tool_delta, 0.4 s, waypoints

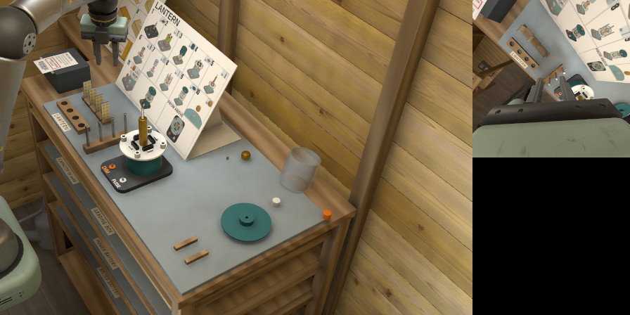R -270 856 1324, 0 100 4, 100 0 -1, 33. Camera 1100, 5 66 75, 100 -8 0

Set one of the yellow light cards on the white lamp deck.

R518484573503500443500
